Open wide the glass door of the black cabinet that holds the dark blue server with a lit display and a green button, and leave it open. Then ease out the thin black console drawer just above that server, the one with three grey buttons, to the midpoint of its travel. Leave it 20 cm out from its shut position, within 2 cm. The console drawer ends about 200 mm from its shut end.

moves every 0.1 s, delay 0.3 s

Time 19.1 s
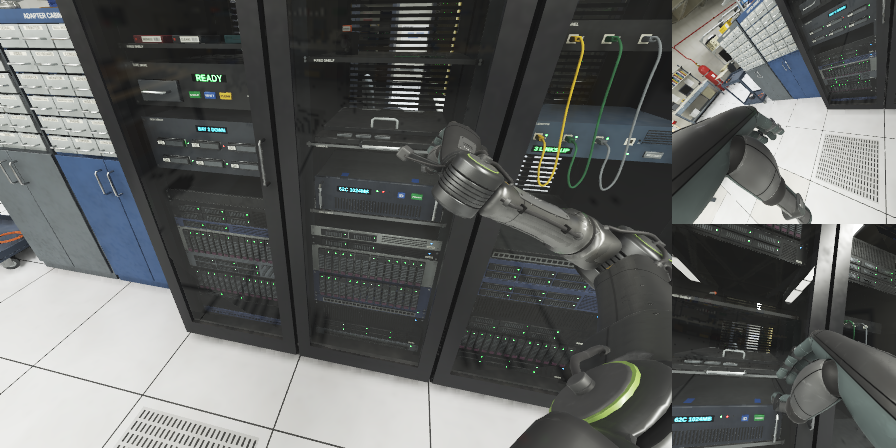C532 R553558408490558581553434553025t517535647i525578649m505578649r485579645l467582630e621580345 L362536253500600500553500415114t518513647i525376648m505376649r485375645l467377622e383482145

R529522493515514516500
R529521491515514516500
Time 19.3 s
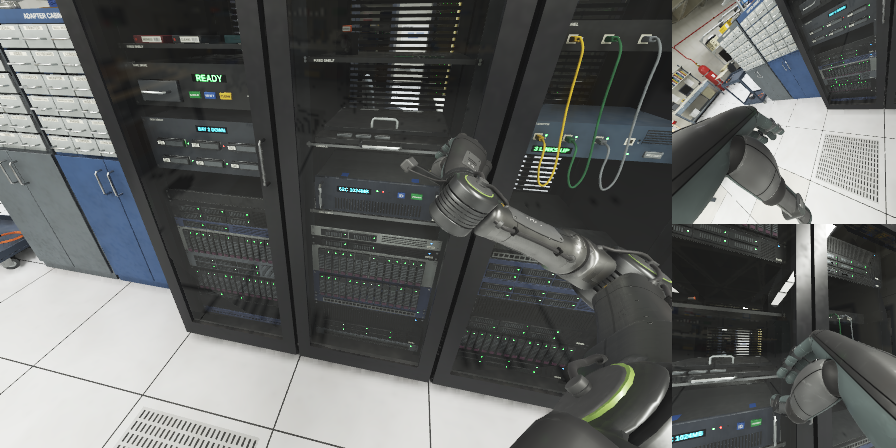C532 R558561409491549587563435543028t517533648i525579649m505579649r485579645l467582630e621589342 L362536253500600500553500415114t518513647i525376648m505376649r485375645l467377622e383482145

R530521491515513517500
R530520491515513517500
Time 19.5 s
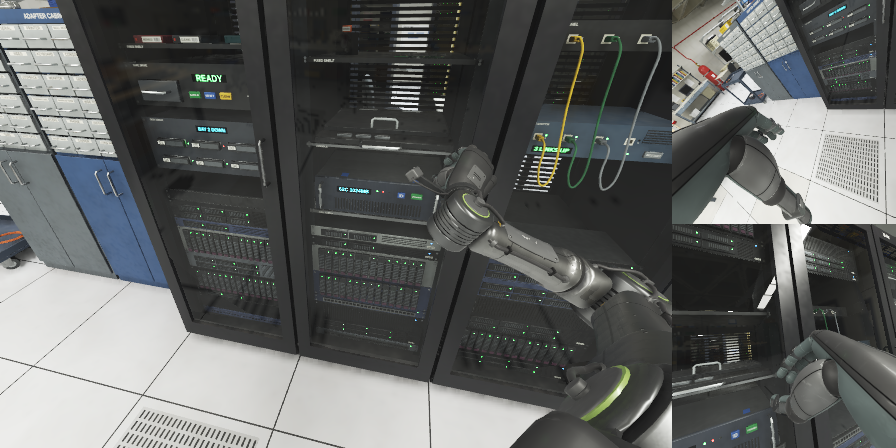C532 R562564408494541591572438533028t517533648i525579649m505579649r485579645l467582630e621596339 L362536253500600500553500415114t518513647i525376648m505376649r485375645l467377622e383481145

R530520492515513517500
R529519493516513516500
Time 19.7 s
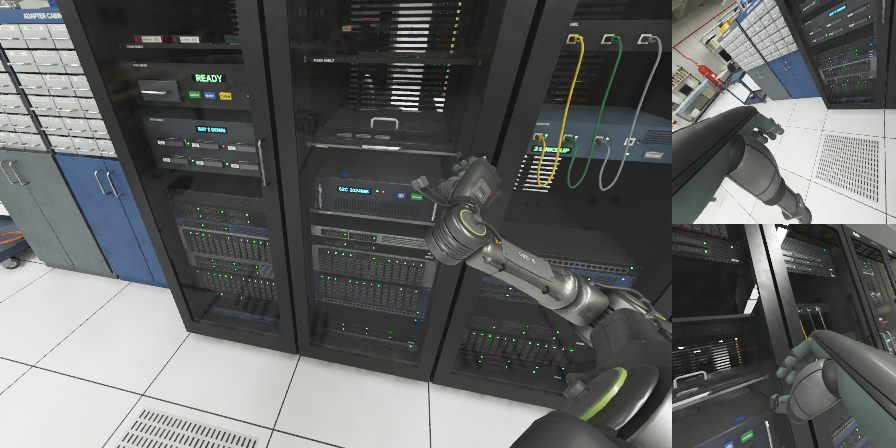C532 R567567407498533594579443522028t517533648i525579649m505579649r485579645l467582630e621604335 L362536253500600500553500415114t518513647i525376648m505376649r485375645l467377622e383481145

R528518496515512516500
R526516499515511515500
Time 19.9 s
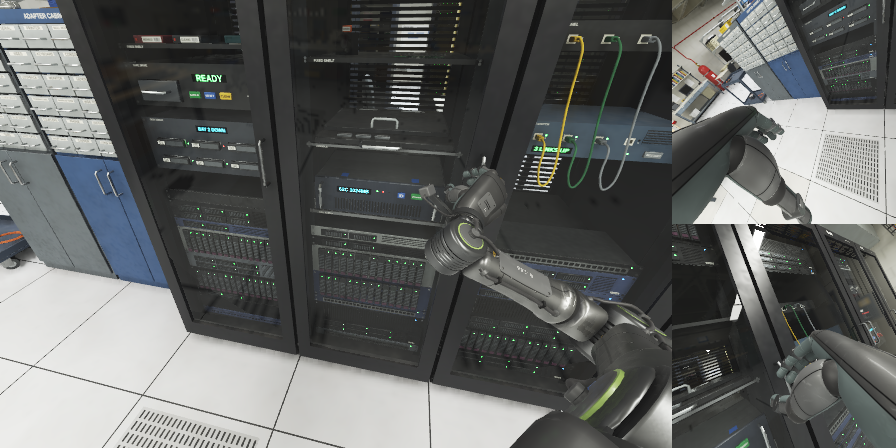C532 R572571406501525597586450512028t517533648i525579649m505579649r485579645l467582630e621609330 L362536253500600500553500415114t518513647i525376648m505376649r485375645l467377622e383481145

R523513503513510514500
R519511507512508513500
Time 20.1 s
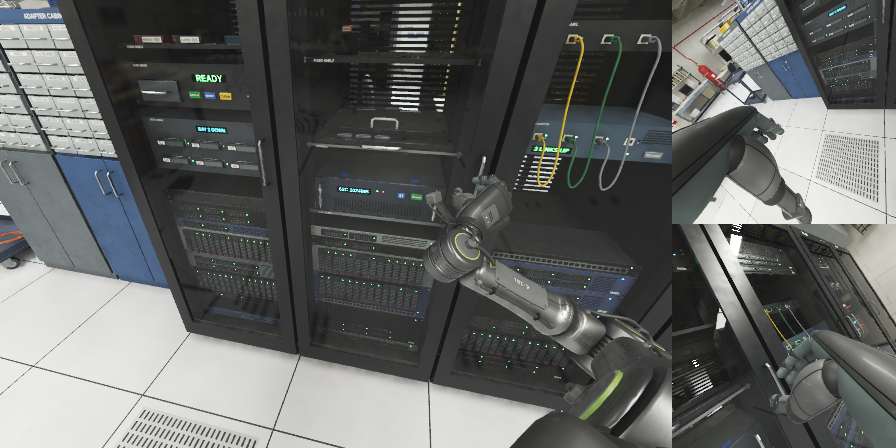C532 R577573405506517598590457501028t517533648i525579649m505579649r485579645l467582630e620614327 L362536253500600500553500415114t518513647i525376648m505376649r485375645l467377622e383481145

R515508508509507511500
R512506507507505508500
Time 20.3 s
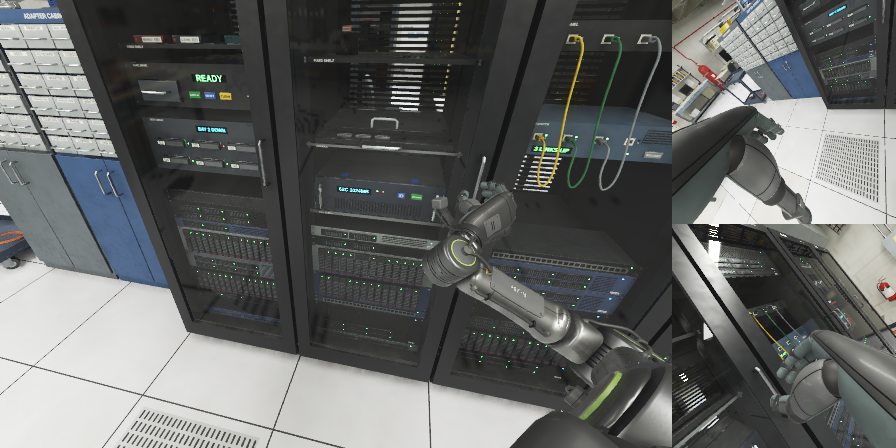C532 R582576405511510599594466493028t517533648i525579649m505579649r485579645l467582630e620618324 L362536253500600500553500415114t518513647i525376648m505376649r485375645l467377622e383481145

R508503505505503505500
hold
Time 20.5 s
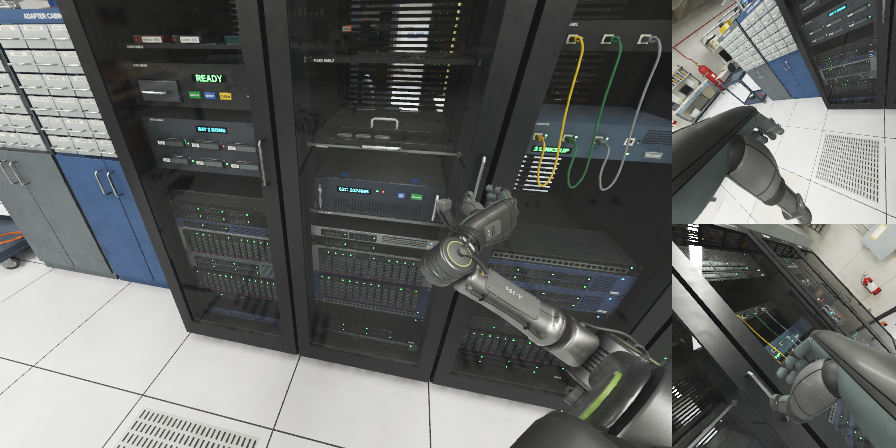C532 R585577407515504599595473487028t517533648i525579649m505579649r485579645l467582630e619620323 L362536253500600500553500415114t518513647i525376648m505376649r485375645l467377622e383481145

hold
hold
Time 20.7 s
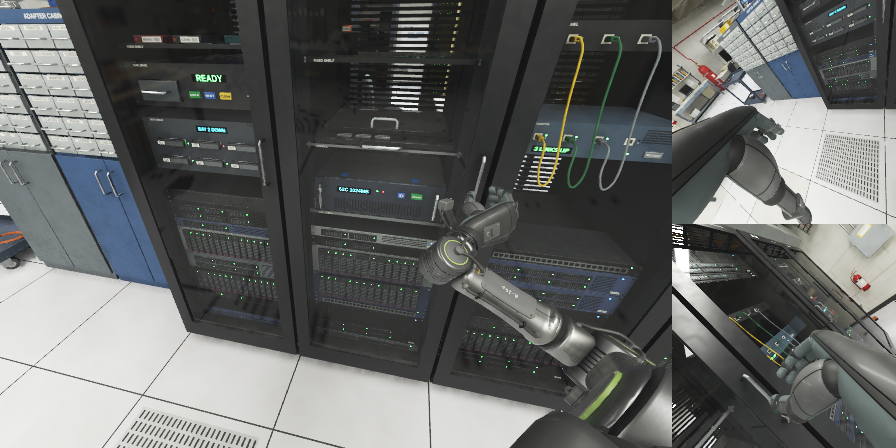C532 R587578408518501598596478483028t517533648i525579649m505579649r485579645l467582630e618620323 L362536253500600500553500415114t518513647i525376648m505376649r485375645l467377622e384481145

hold
hold
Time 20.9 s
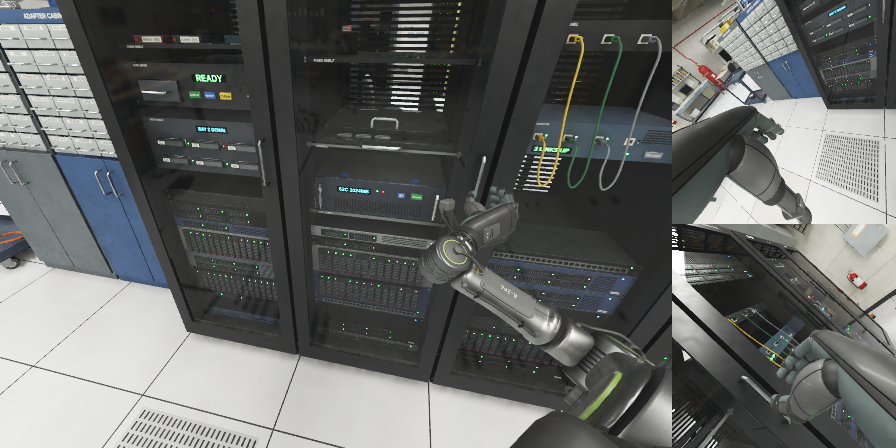C532 R588579408518500598596480482028t517533648i525579649m505579649r485579645l467582630e618621323 L362536253500600500553500415114t518513647i525376648m505376649r485375645l467377622e384481145

hold
hold
R501498498
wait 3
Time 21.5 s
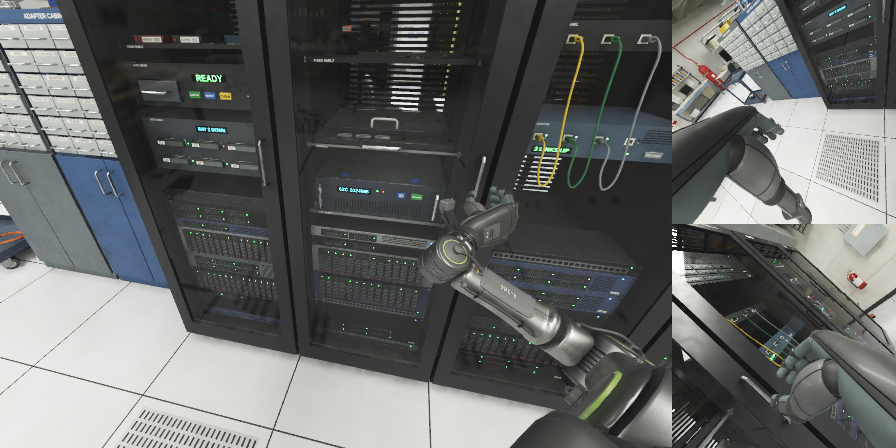C532 R588579409518500598596480482028t517533648i525579649m505579649r485579645l467582630e618621323 L362536253500600500553500415114t518513647i525376648m505376649r485375645l467377622e384481145

R500499500500500501500
R502499508502500503500
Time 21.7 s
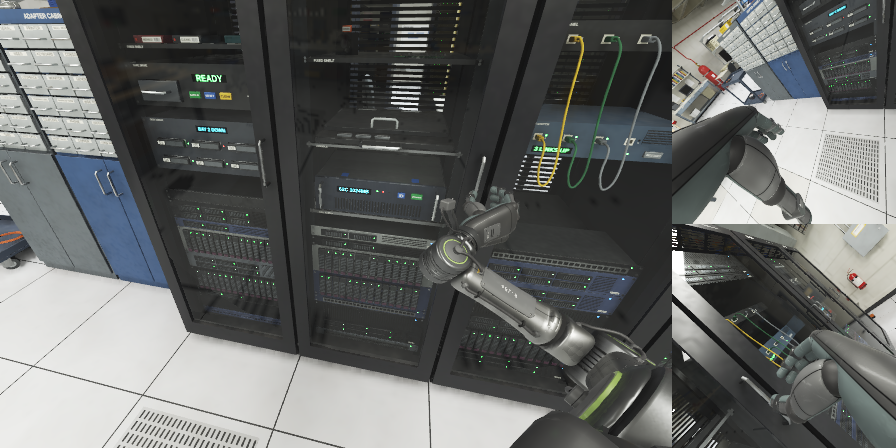C532 R588578408518500598596480482028t517533648i525579649m505579649r485579645l467582630e618620323 L362536253500600500553500415114t518513647i525376648m505376649r485375645l467377622e384481145

R505500517504500505500
R508500527506500507500
R510501532507500508500
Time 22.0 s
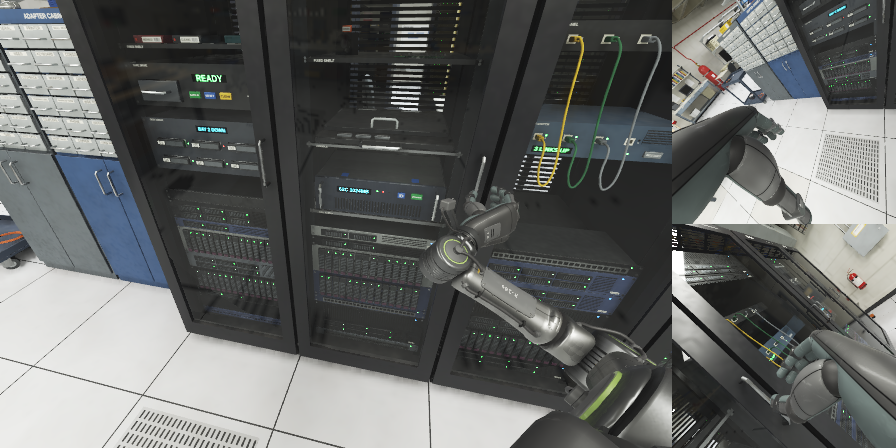C532 R588578408518500598596480482028t517533648i525579649m505579649r485579645l467582630e618620323 L362536253500600500553500415114t518513647i525376648m505376649r485375645l467377622e384481145

R510500533506500507500
R509499532505500506500
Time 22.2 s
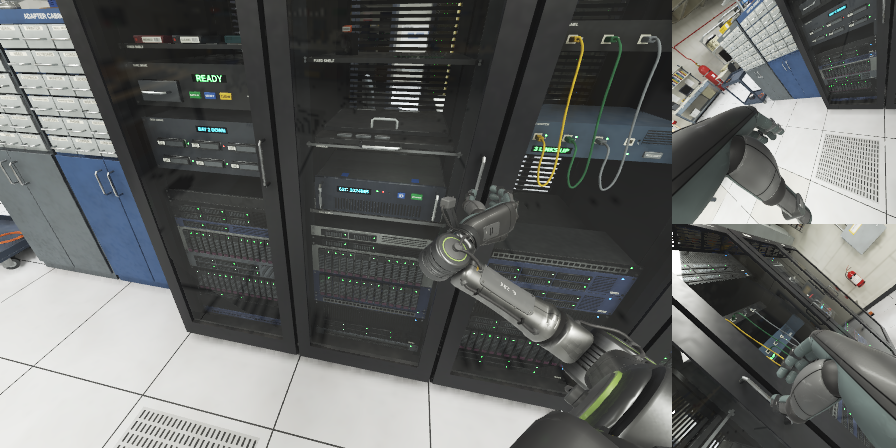C532 R588578411518498598597482482028t517533648i525579649m505579649r485579645l467582630e618620325 L362536253500600500553500415114t518513647i525376648m505376649r485375645l467377622e384481145

R507498529504500504500
R506497525503499503500t500503500i500498500m500498500r500498500l500498500
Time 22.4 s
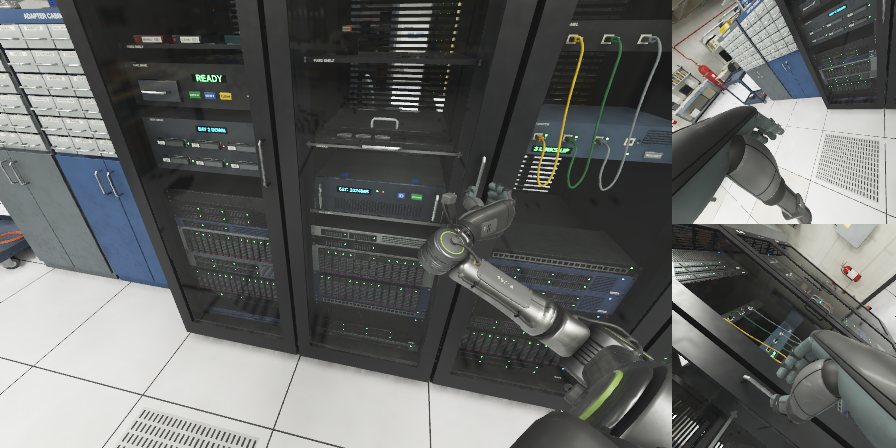C532 R590579416518495598597487481028t517533648i525579649m505579649r485579645l467582630e617618326 L362536253500600500553500415114t518513647i525376648m505376649r485375645l467377622e384481145

R505497521502499502500t500506500i500495500m500495500r500495500l500495500
R504497516i500495500r500495500l500495500
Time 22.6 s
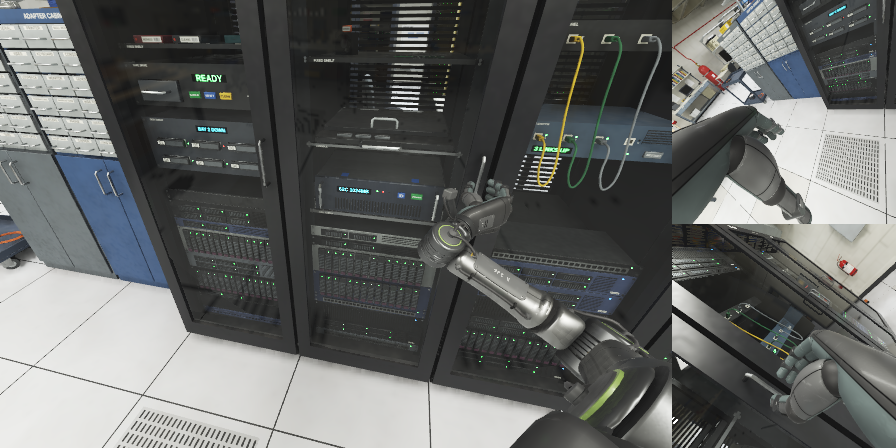C532 R591579421519493598598491481028t517533648i525579649m505579649r485579645l467582630e616617328 L362536253499600500553500415114t518513647i525376648m505376649r485375645l467377622e383481145

R502498510501500501500t500502500i500499500m500499500l501496500
Rt501508498i500496499m500498499
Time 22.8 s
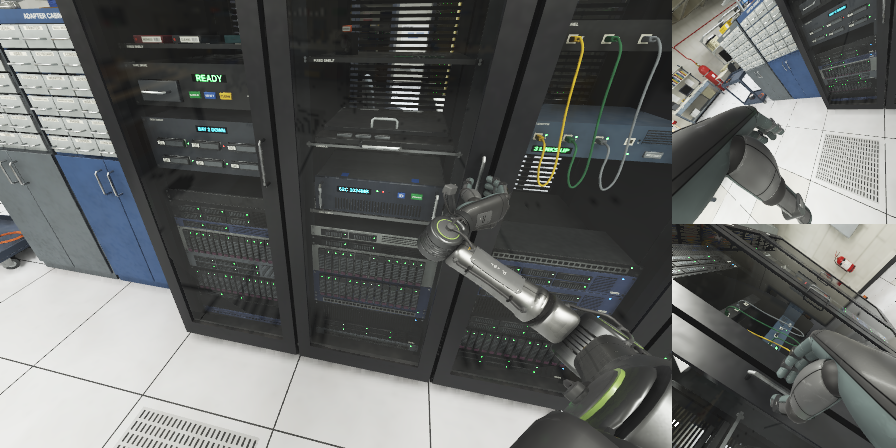C532 R592578426519491598598494481027t518534648i525578649m505579649r485579645l467582630e615616330 L362536253499600500553500415114t518513647i525376648m505376649r485375645l467377622e383481145

Rt500501500i500498500m500498500
Rt500501500i500499500m500499500r500498500l500498500
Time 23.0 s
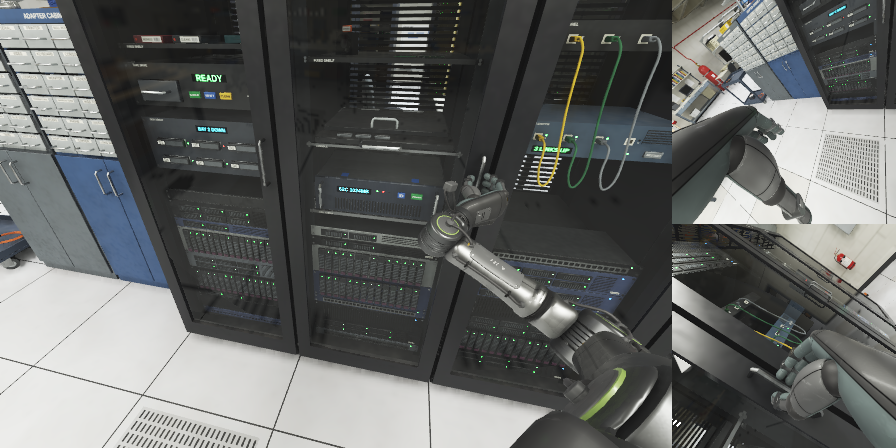C532 R593578429518490598598495481019t518538648i525574649m505575649r485575645l467578630e615615331 L362536253499600500553500415114t518513647i525376648m505376649r485375645l467377622e383481145

Rt500501501i500497501m500496501r500495500l500495500
Rt500504500i500496500m500495500r500495500l500495500
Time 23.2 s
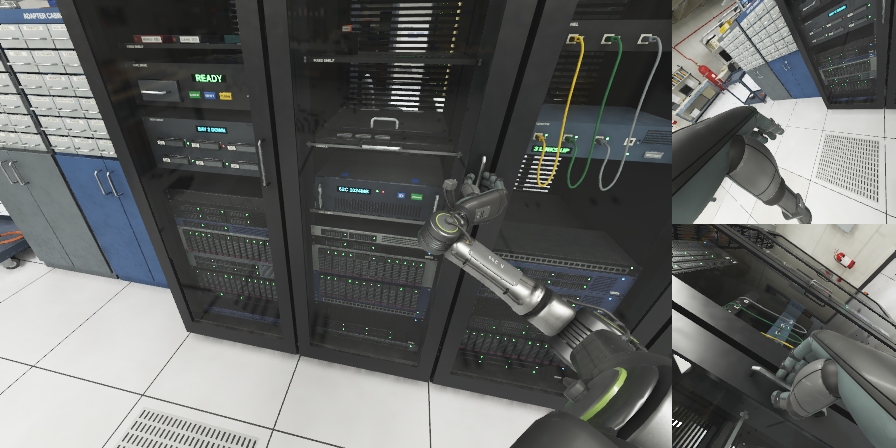C532 R593578431518490598598495481017t518540648i525574649m505575649r485574645l467576630e614615332 L362536253499600500553500415114t518513647i525376648m505376649r485375645l467377622e383481145

Rt500505500i500494500m500495500r500495500l500495500
Rt500505500i500494500m500494500r500495500l500495500
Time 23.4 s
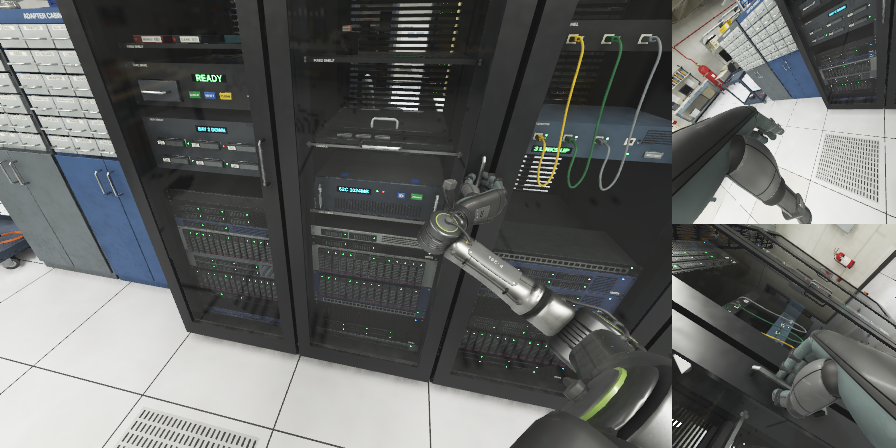C532 R593578431518490598598495481014t518541648i525572649m505573649r485573645l468576630e614615332 L362536253500600500553500415114t518513647i525376648m505376649r485375645l467377622e383481145

Rt500504500i500495500m500495500r500495500l500495500
Rt500504500i500494500m500495500r500495500l500495500
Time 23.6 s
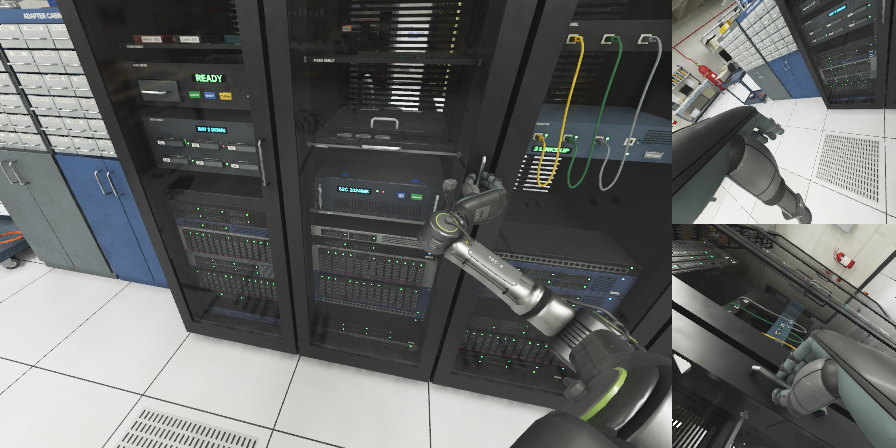C532 R593578431518490598598495481009t518543648i525570650m505570649r485569645l467572630e614615332 L362536253500600500553500415114t518513647i525376648m505376649r485375645l467377622e383481145

Rt500507498i500495498m500498499r500495500l500495500
Rt502522491i499487494m500496497r500496500l500496500
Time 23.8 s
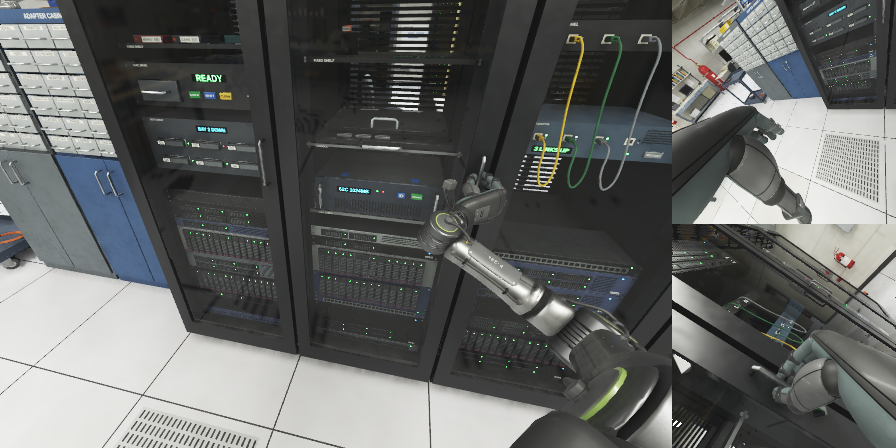C532 R593578431518490598598495481003t518546648i525567650m505567649r485567645l467569630e614615332 L362536253500600500553500415114t518513647i525376648m505376649r485375645l467377622e383481145

Rt504536481i498480490m501492495l501497499
R500498498t505539479i498479490m501492496l501496499
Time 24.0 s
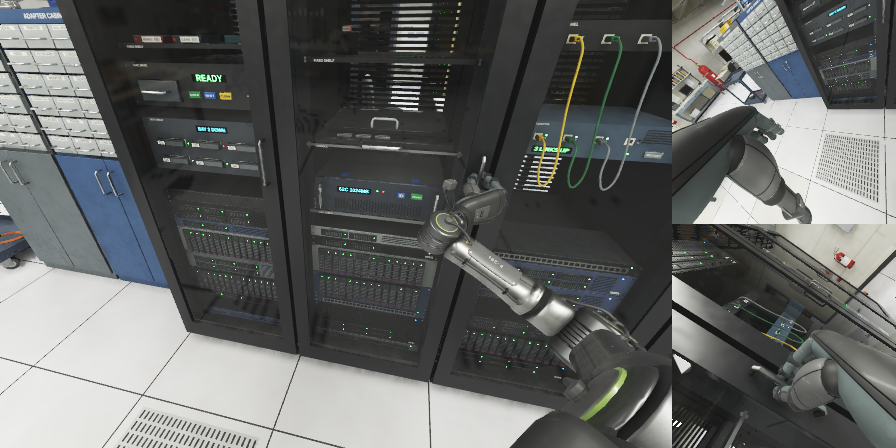C532 R593578431518490598598495481000t518547649i525565650m505564649r485563645l467566630e614615332 L362536253500600500553500415114t518513647i525376648m505376649r485375645l467377622e383481145

R499499493i499478490r501493497l502495498
R498499488t505535481
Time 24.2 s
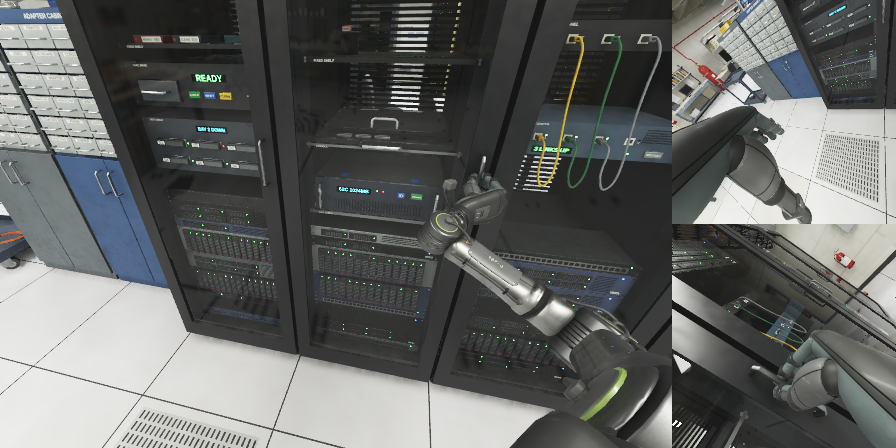C532 R593578431518490598598495481000t518548648i525563649m505562648r485561645l467564631e614615332 L362536253499600500553500415114t518513647i525376648m505376649r485375645l467377622e383481145

R496498483l502494498
R495498479
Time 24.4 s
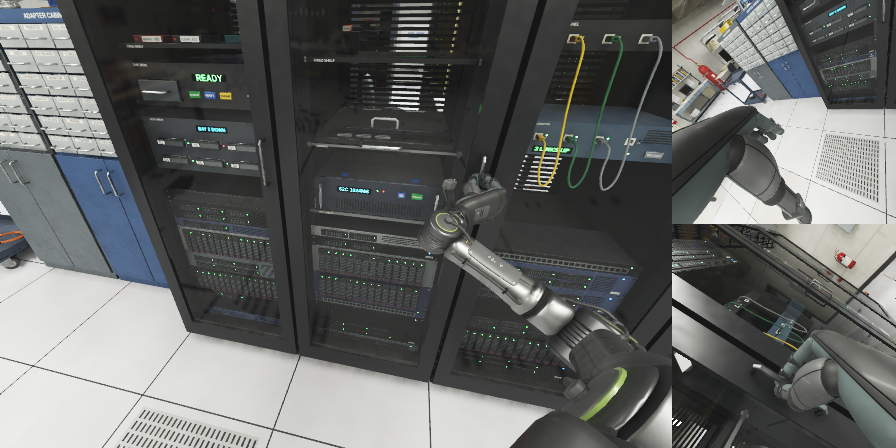C532 R593578431518490598598495481000t518551647i523563649m505560647r485560645l466565631e614615332 L362536253500600500553500415114t518513647i525376648m505376649r485375645l467377622e384481145

R493498474
R491498470
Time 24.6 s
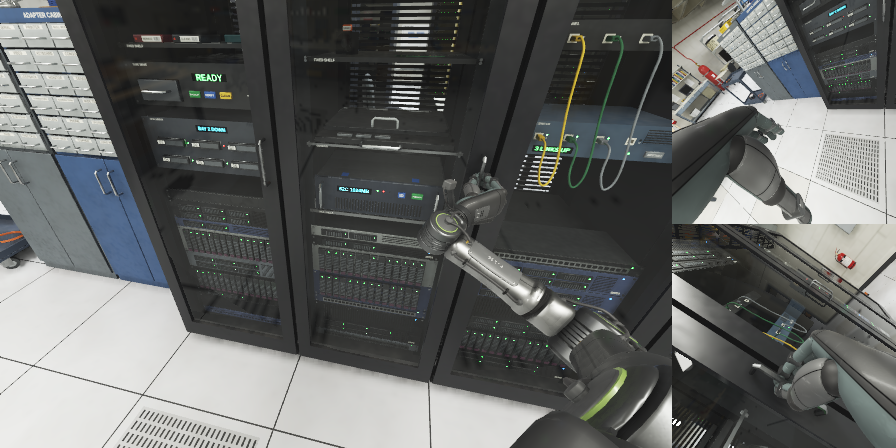C532 R593578430518490598598494481000t519551647i525563649m505559647r485558645l467565631e614615331 L363536253499600500553500415114t518513647i525376648m505376649r485375645l467377622e383481144

R488498464
R485498458501501501500
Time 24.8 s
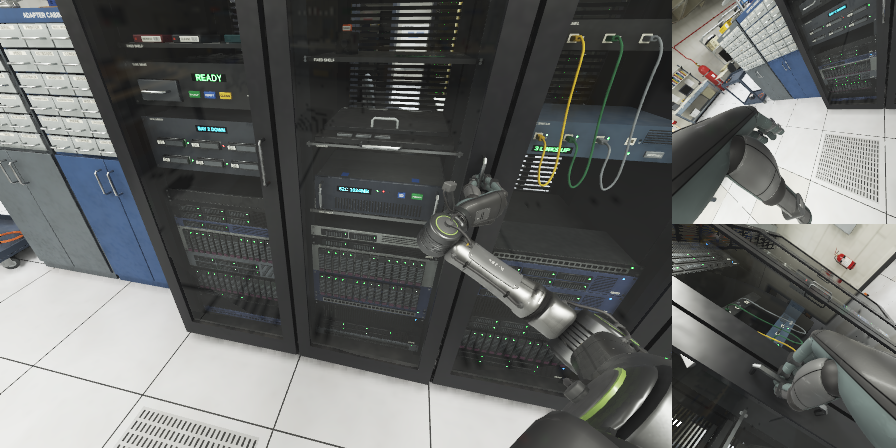C532 R592578428518490598598494481000t519551647i525562649m505559646r485558644l467565631e615616330 L363536253499600500553500415114t518513647i525376648m505376649r485375645l467377622e383481144

R480499451t504535481m500495497r500498499l502495498
R476499445501503501500
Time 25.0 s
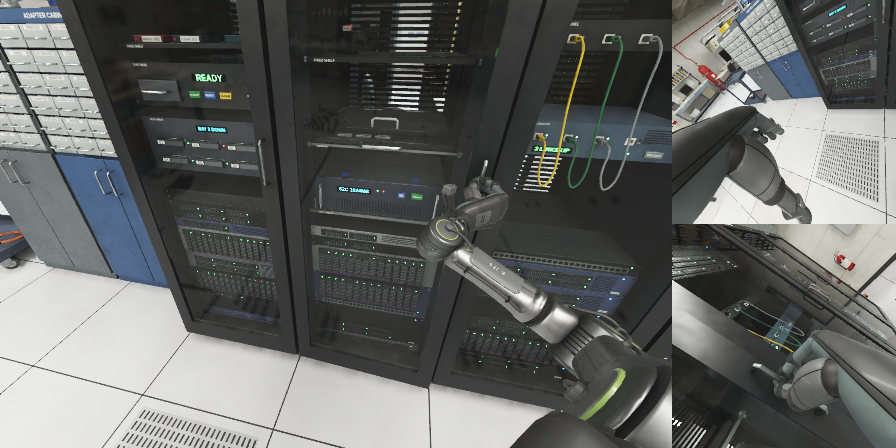C532 R591578424518491598598494481000t519551647i525562649m505558646r485557644l467565631e615617329 L363536253499600500553500415114t518513647i525376648m505376649r485375645l467377622e384481145

R471499441501504501500
R468499440502506501500
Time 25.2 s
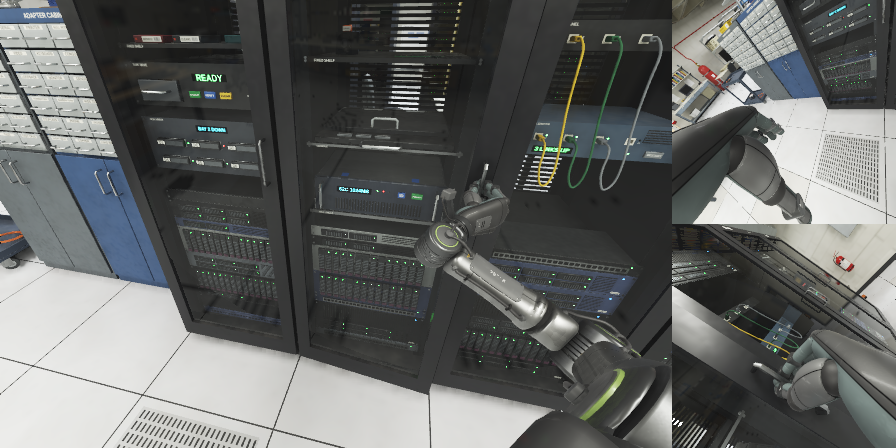C532 R588578418518491598598494481000t518552646i525562649m505558646r486556644l467564630e614620327 L363536253500600500553500415114t518513647i525376648m505376649r485375645l467377622e384481145

R467499443502507501500
R468499448501509502500t503527487i498484493m500497498r500499500l502496499
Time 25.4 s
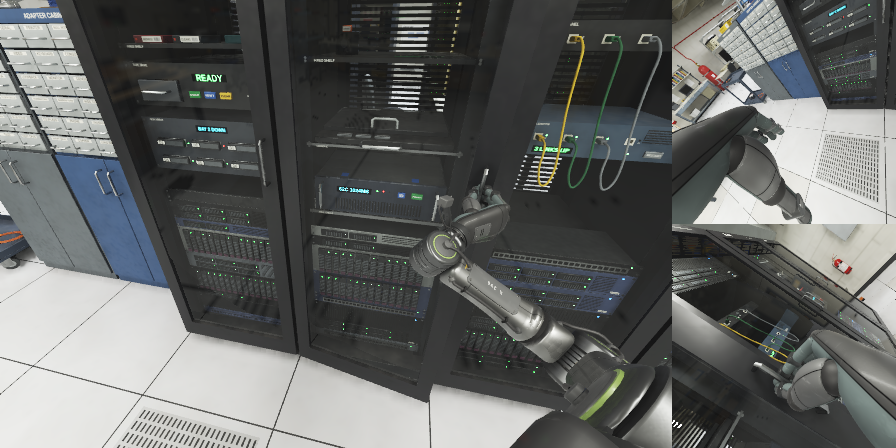C532 R584578409519490598598494480000t518552646i525562649m505558646r485556643l467564630e611625325 L363536253499600500553500415114t518513647i525376648m505376649r485375645l467377622e384481145

R470499454501510502500t501509497i499495498m500499500r500500501l501499500
R472499460501510502500t500499500i501500500m500501500r500501500l500501500
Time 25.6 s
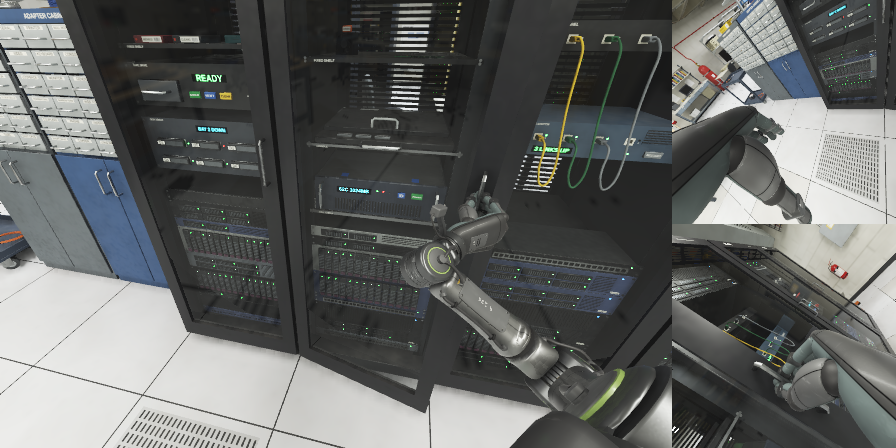C532 R579578400522490597597494477000t518552646i525562649m505558646r485556643l467564630e602634323 L363536253499600500553500415114t518513647i525376648m505376649r485375645l467377622e384481145

R475499466501509501500i501500500r500502500
R478499471501508501500t500500499i500501500m500501500l500501500
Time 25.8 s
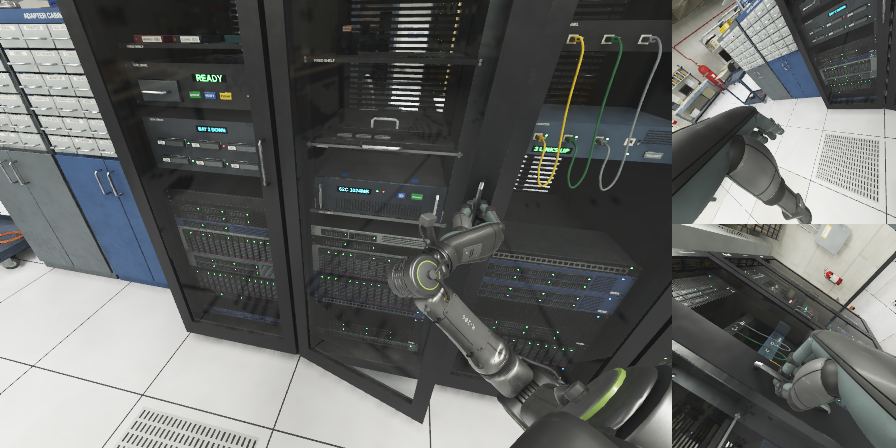C532 R574578391526490596596494473000t518552646i525562649m505558646r485555643l467564630e589643319 L363536253499600500553500415114t518513647i525376648m505376649r485375645l467377622e384481145

R482499477501506501500t500500499m500501500r500502500l500502500 L501499499
R486499482501505500500t500498500i500503500m500503500r500503500l500504500
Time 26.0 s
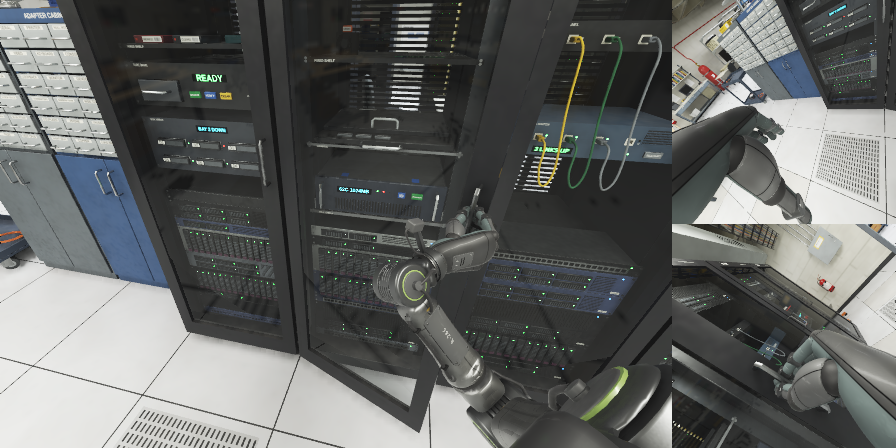C532 R570578385532491594595495468000t518551647i525563649m505559646r485555644l467565631e575649316 L363536253499600500553500415114t518513647i525376648m505376649r485375645l467377622e384481145

R491499488t500492501i500507500m500509501r500509500l500507499
Rt500488501i500510500m500513502r500511500l501507499
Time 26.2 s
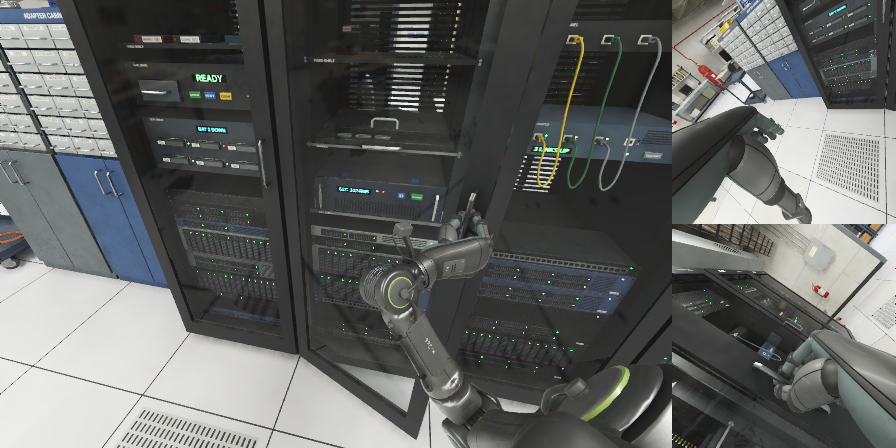C532 R566578380536491593593495463000t518550647i526563649m505559646r485557644l467565630e564653313 L363536253499600500553500415114t518513647i525376648m505376649r485375645l467377622e384481145

Rt500486501i500515500m500515502r500516501l500509500
Ri499513500m500510502r500514501l499510500
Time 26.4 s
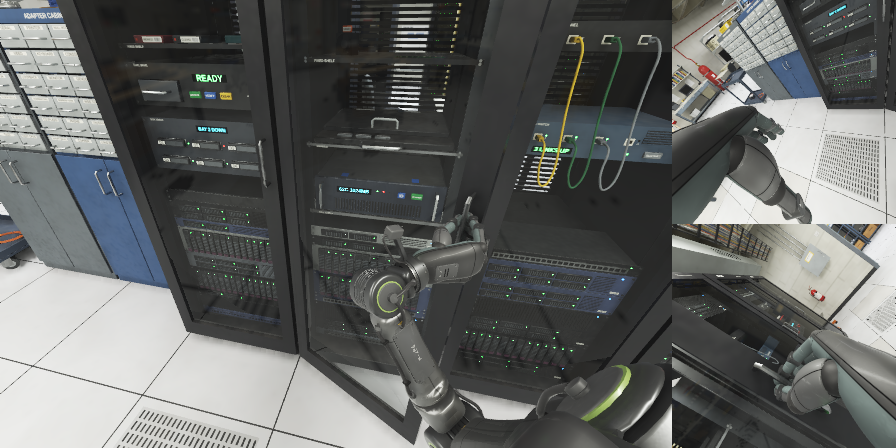C532 R564578377539491592592496461000t518549646i525564649m505560646r485558643l467567630e556655310 L362536253500600500553500415114t518513647i525376648m505376649r485375645l467377622e384481145

Ri499511500m500506501
Ri500504501
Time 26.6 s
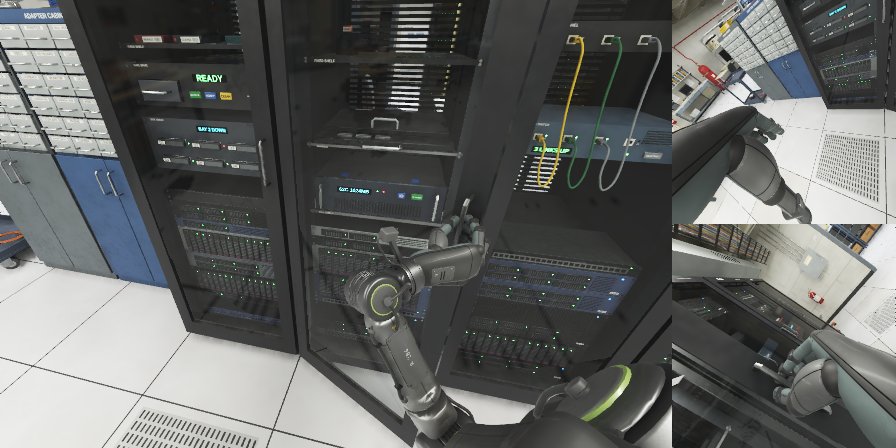C532 R562578375540490591591496459008t518542647i525569649m505568647r485565643l468572629e553655309 L362536253500600500553500415114t518513647i525376648m505376649r485375645l467377622e384481145

Ri500498500
Ri500496500
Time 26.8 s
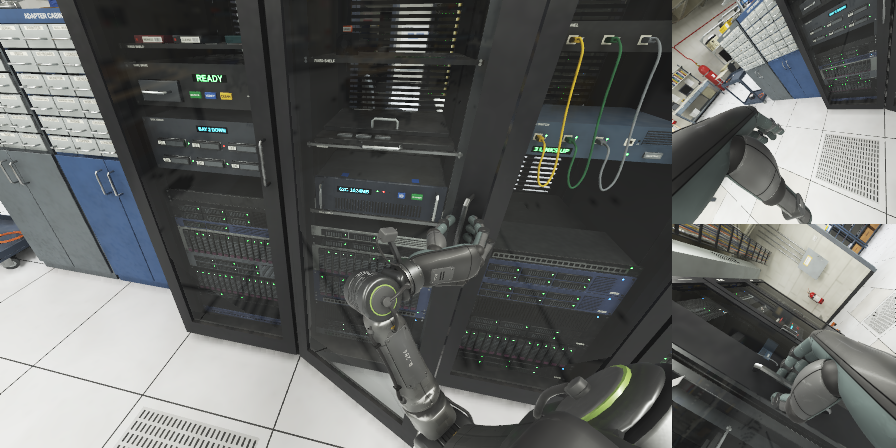C532 R562578375540490591591496459025t518535648i525578649m505576648r485575644l468578630e553655308 L362536253500600500553500415114t518513647i525376648m505376649r485375645l467377622e384481145

R503500500
hold
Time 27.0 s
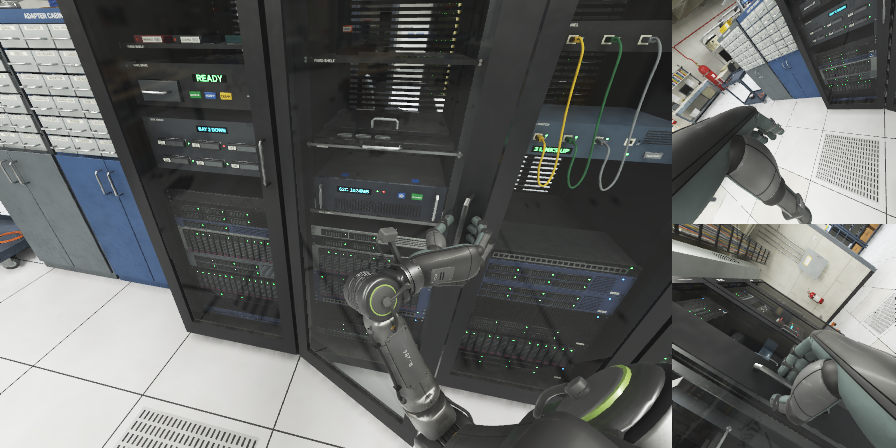C532 R562578375540490591591496459029t518533648i525583649m505578649r485579644l467582630e553655308 L362536253500600500553500415114t518513647i525376648m505376649r485375645l467377622e384481145

hold
R502500500
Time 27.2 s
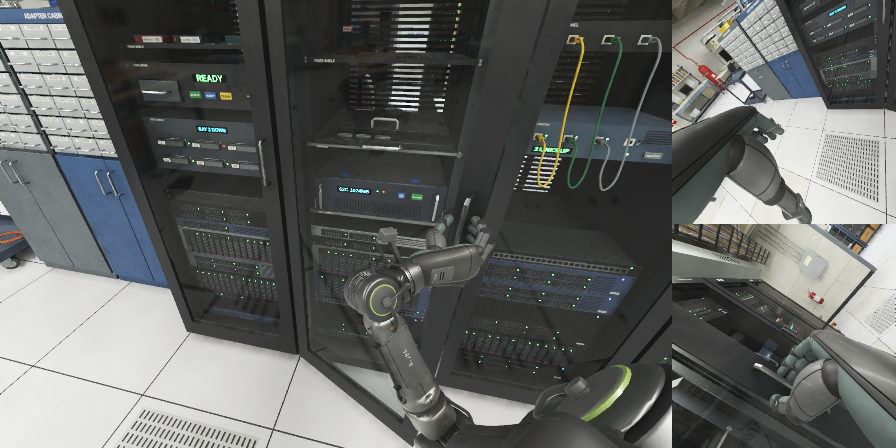C532 R562578375540490591591496459029t518533648i525580649m505579649r485579644l467582630e553655308 L362536253500600500553500415114t518513647i525376648m505376649r485375645l467377622e384481145

R501500500
hold
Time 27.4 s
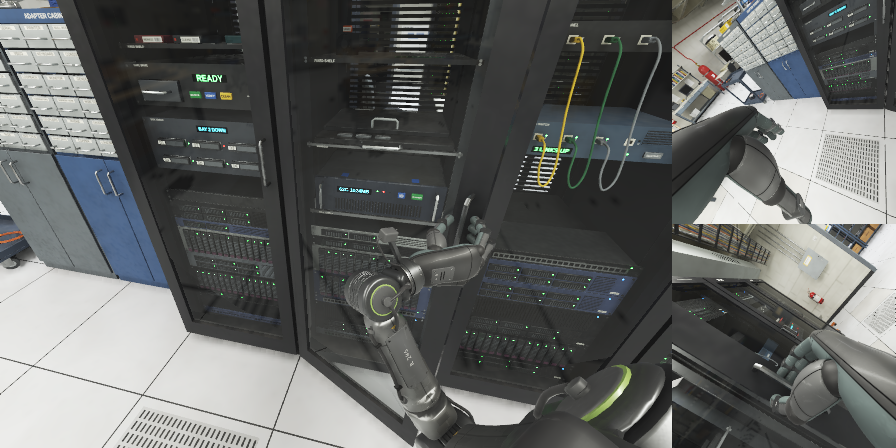C532 R562578375540490591591496459028t518533648i525579649m505578649r485579644l467582630e554655308 L362536253500600500553500415114t518513647i525376648m505376649r485375645l467377622e384481145

hold
R497500493500500501500
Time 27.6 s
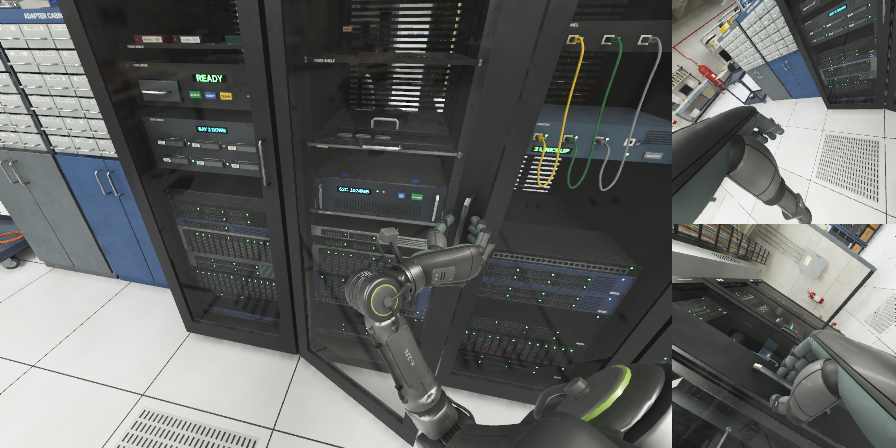C532 R563578375540490591591496459028t518533648i525579649m505578649r485579644l467582630e554655308 L362536253500600500553500415114t518513647i525376648m505376649r485375645l467377622e384481145

R493501485
R490502476
R490505471501500498500
R495510470501500495500
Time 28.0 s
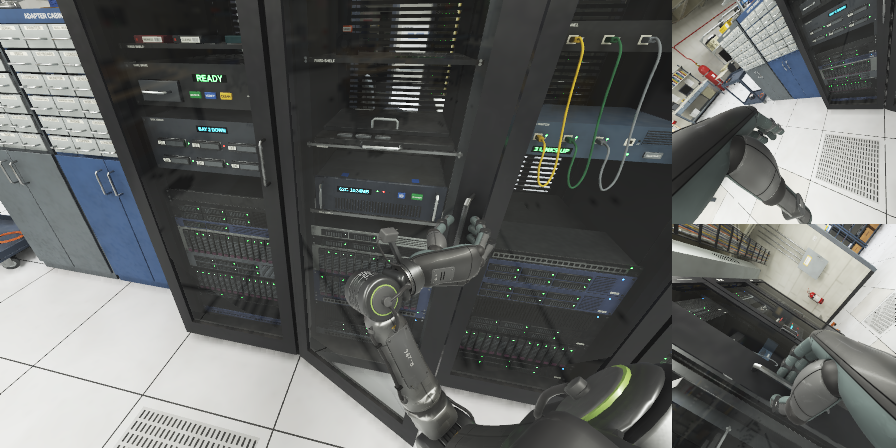C532 R562578375540490591591496459028t518533648i525579649m505578649r485579644l467582630e553656308 L362536253500600500553500415114t518513647i525376648m505376649r485375645l467377622e384481145

R501517472501500491500
R510523477501498488500
